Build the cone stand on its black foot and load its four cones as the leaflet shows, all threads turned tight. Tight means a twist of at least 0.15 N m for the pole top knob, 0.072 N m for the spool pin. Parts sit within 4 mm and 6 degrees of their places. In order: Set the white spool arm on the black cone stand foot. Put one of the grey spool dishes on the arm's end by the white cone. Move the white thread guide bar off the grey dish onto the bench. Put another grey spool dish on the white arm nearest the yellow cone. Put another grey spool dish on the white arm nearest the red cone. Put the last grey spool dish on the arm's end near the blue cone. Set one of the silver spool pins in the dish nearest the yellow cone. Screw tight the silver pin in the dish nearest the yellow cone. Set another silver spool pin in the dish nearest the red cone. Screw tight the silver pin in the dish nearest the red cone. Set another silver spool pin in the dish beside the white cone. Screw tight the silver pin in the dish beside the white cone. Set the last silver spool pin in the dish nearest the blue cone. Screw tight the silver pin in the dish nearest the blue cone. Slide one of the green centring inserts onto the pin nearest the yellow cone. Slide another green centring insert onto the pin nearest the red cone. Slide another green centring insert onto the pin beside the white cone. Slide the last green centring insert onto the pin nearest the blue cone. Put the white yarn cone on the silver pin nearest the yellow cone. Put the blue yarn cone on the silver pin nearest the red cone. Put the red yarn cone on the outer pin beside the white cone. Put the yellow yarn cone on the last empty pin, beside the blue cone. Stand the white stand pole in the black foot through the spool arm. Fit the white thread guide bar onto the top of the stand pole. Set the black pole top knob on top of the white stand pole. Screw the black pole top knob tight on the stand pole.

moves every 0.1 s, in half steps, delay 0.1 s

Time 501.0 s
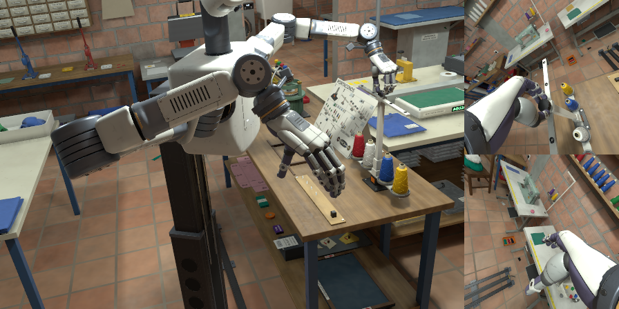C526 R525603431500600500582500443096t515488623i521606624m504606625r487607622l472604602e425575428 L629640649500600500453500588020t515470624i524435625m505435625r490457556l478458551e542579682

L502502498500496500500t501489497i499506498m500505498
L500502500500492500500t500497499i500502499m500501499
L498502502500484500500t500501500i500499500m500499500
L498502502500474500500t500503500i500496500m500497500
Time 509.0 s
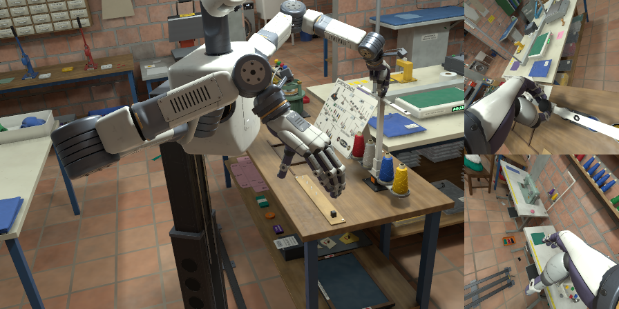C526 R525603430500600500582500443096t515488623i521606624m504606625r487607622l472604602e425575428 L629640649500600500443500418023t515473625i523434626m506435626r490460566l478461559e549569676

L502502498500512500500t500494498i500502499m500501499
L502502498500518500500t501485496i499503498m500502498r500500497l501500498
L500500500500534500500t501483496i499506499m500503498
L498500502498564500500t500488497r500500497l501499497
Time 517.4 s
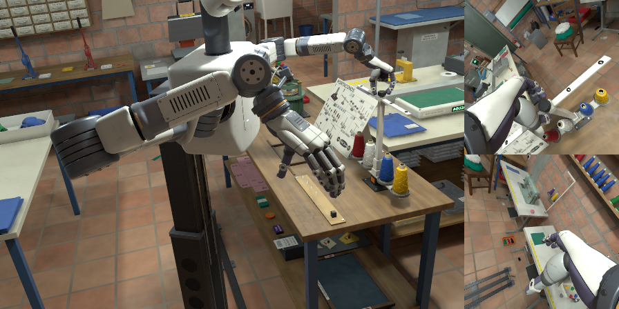C526 R525603430500600500582500443096t515488623i521606624m504606625r487607622l472604602e425575428 L629640648499600499403499478033t515478625i524429626m506429625r490460565l479460558e535593686

L502500502500392500500
L502500498500392500500
L501498496500422500500
L502498498500464500500l501501501
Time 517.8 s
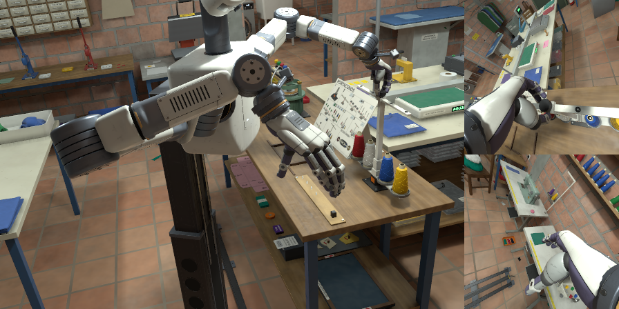C526 R525603430500600500582500443096t515488623i521606624m504606625r487607622l472604602e425575428 L629641649500600500440500420033t515478625i524429626m506429625r490460566l478460559e550568675

hold
hold
hold
hold
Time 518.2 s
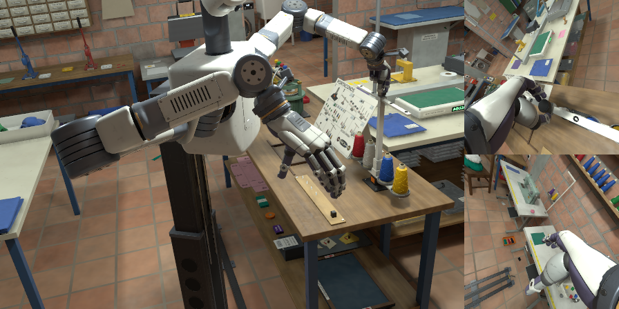C526 R525603431500600500582500443096t515488623i521606624m504606625r487607622l472604602e425575428 L629640649500600500447500415033t515478625i524429626m506429625r490460566l479461560e551567674

hold
hold
L502500498
hold
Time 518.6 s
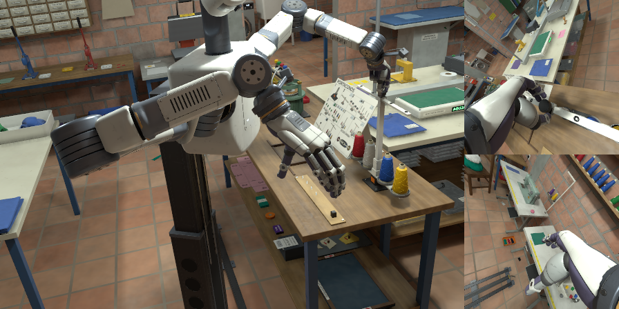C526 R525603430500600500582500443096t515488623i521606624m504606625r487607622l472604602e425575428 L629640648500600500447500415033t515478625i524429626m506429625r490460566l479461560e551567674

hold
hold
hold
L500500500500502500500t500494500i500506500m500505500
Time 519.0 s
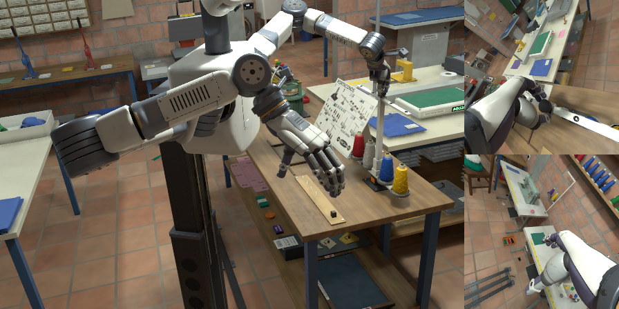C526 R525603431500600500582500443096t515488623i521606624m504606625r487607622l472604602e425575428 L629640648500600500447500415033t515478625i524429626m506429625r490460566l479461560e551567674

L500500500500506500500
L500502500500508500500i500506500m500505500
L500502500500510500500t500495500i500506500m500505500
L500502500500510500500t500500499i500506500m499500500
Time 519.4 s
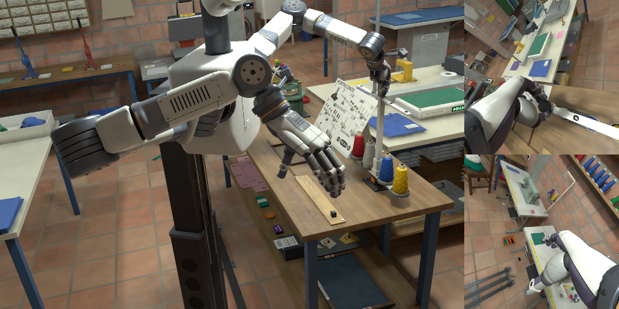C526 R525603430500600500582500443096t515488623i521606624m504606625r487607622l472604602e425575428 L629640648500600500444500417023t515473625i524435626m506434625r490460566l479461560e550568675

L500502500500510500500t500496499i500502499m500501499
L500502500500516500500t501489497i499504498m500504498r500500498l500499498
L500502502500528500500t501485496i499505498m500505498r500500497l501500497
L500500502500556500500t501489498m500504499
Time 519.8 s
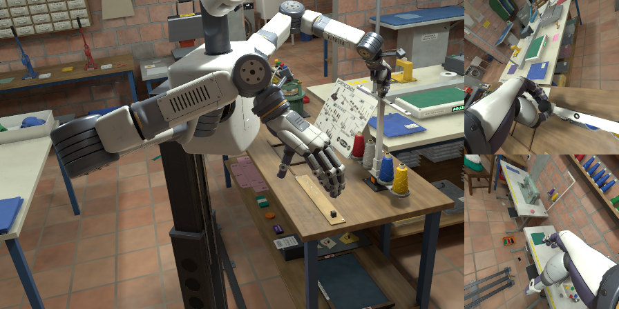C526 R525603430500600500582500443096t515488623i521606624m504606625r487607622l472604602e425575428 L629641648500600500436500423021t515472624i524436625m506435625r490460565l479461559e547571678

L498500502500582500500t501488497m500505498r500500497l501500497
L498500500500598498500i499507498r500500497
L500500500500600498500t501487496m500506498l500500498e434650529
L502500500500602500500t500488497r500500497l500500498
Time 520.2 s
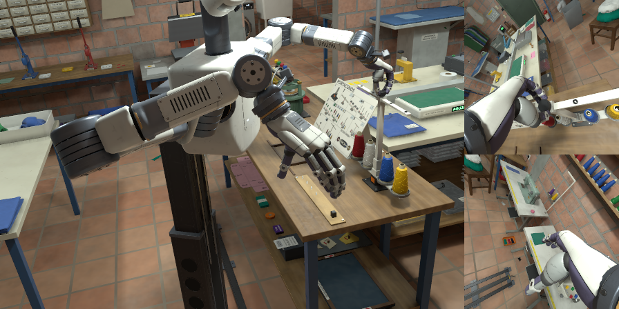C526 R525603430500600500582500443096t515488623i521606624m504606625r487607622l472604602e425575429 L629641648500600500406500467020t516471624i524436626m506435625r490460562l479461555e534595686

L500500502500602500500t500486496i498508498l500500498e470560504
L500500498500602500500t501484495i498509497m499507497r500499497l500499498
L500500500500602498500r500499497l500499498
L500500500502600498500
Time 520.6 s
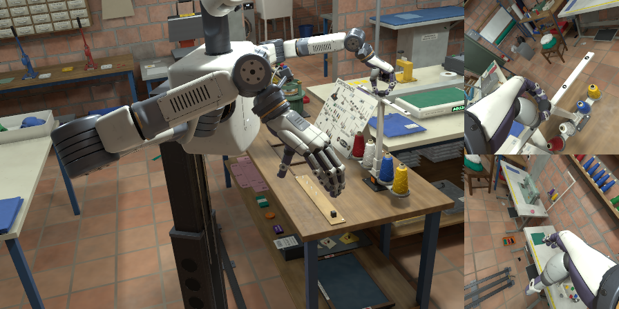C526 R525603430500600500582500443096t515488623i521606624m504606625r487607622l472604602e425575428 L629641648499600499406499534020t515471624i524436625m506435625r490460559l479460553e531601686

L500502502500596498500r500499498l500499499
L500500502500590500500e554374482
L502498502500572500500
L501500494500542500500r499499499l500499499
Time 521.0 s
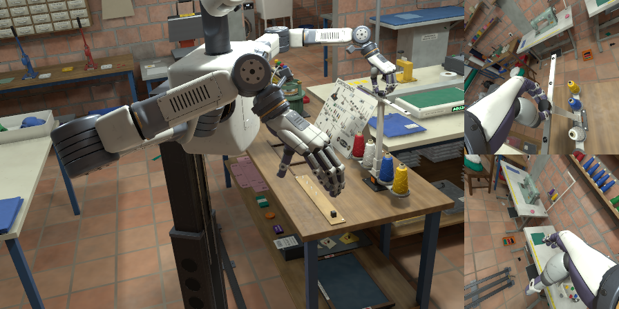C526 R525603431500600500582500443096t515488623i521606624m504606625r487607622l472604602e425575428 L629641649500600500438500578020t515471624i524436625m505436624r490459557l478459552e537587685

Lt500487496i499508498m501505498
Lt500489497i499506498m501504499r500498499
L498500502
Lr500499500
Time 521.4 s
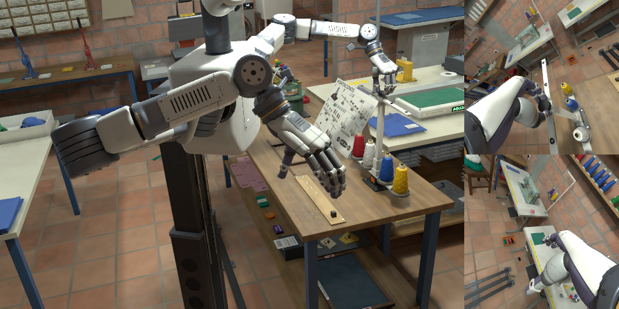C526 R525603430500600500582500443096t515488623i521606624m504606625r487607622l472604602e425575429 L629641648500600500453500588020t515471624i524436625m506435625r490457556l478458551e542580682

hold
Lt500491498i499506499
L500500498500498500500t500496499i500502499m500502499
L500500500500494500500t500501500i500499500m500499500
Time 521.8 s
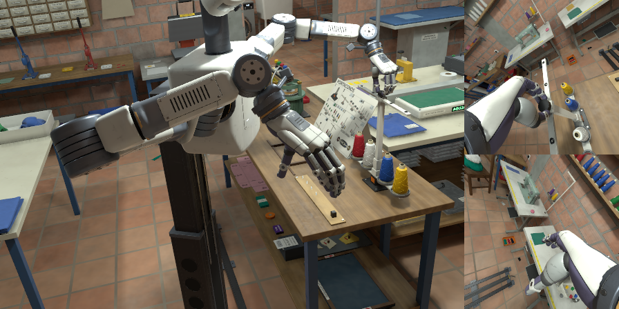C526 R525603430500600500582500443096t515488623i521606624m504606625r487607622l472604602e425575429 L629641648500600500453500588021t515472624i524436625m506435625r490457556l478458551e542580682

L500500500500486500500t500502500i500497500m500497500
L500500502500476500500t500504500i500495500m500495500
L498500500500456500500t500504500
L498500498500438500500
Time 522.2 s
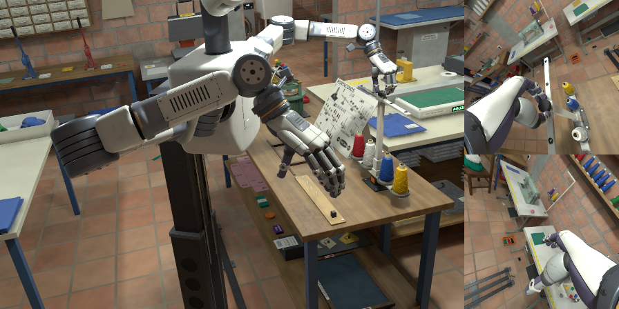C526 R525603430500600500582500443096t515488623i521606624m504606625r487607622l472604602e425575429 L629641649500600500443500582028t515475624i524432625m507431625r490457556l478458551e538586685

L500500498500424500500i500498500r500502503l501502504
L502500500500414500500r500501503l500501503
L502500502500406500500r500502506l501502506
L502500500502402500500r500501503l500500504e489502504
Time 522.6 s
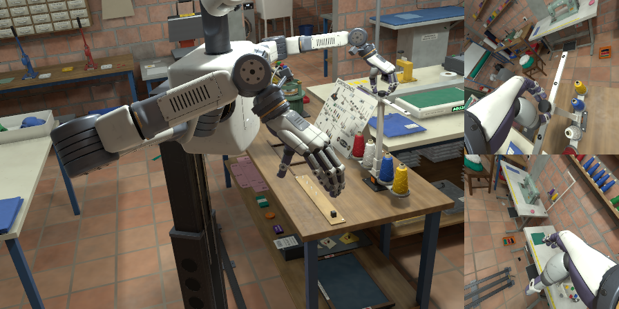C526 R525603431500600500582500443096t515488623i521606624m504606625r487607622l472604602e425575429 L629641648499600500410499543032t515477624i524430625m507430625r490458559l478460554e531602686

L502498500502400500500r500503504l500500502
L500500500502398500500r500502503l500500502
L502500500500394500500r500501503
L500500502500394500500e568370471
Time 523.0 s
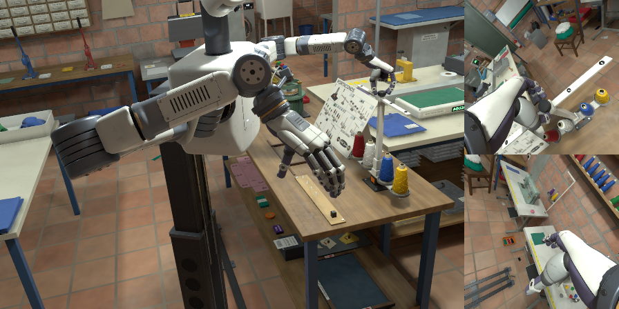C526 R525603430500600500582500443096t515488623i521606624m504606625r487607622l472604602e425575428 L629641648500600500403500477032t515477624i524429625m507430625r490461564l478460557e535592686

L502498502500388500500r500499501l501500501
L502500498500394500500r500499501l501500501
L504498497500426500500r500499501
L502500498500466500500l500501501
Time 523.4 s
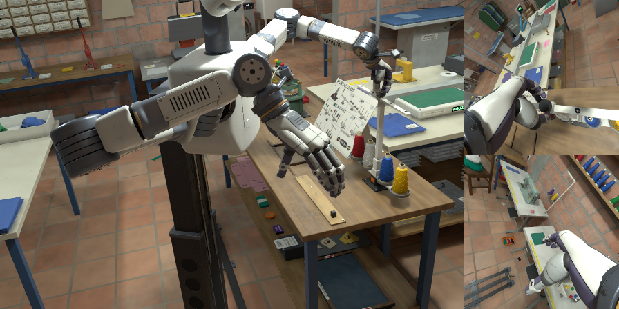C526 R525603430500600500582500443096t515488623i521606624m504606625r487607622l472604602e425575428 L629641648500600500441500419032t515477624i524429625m507430625r490460565l479460559e550569675

Lr500500501
hold
hold
hold
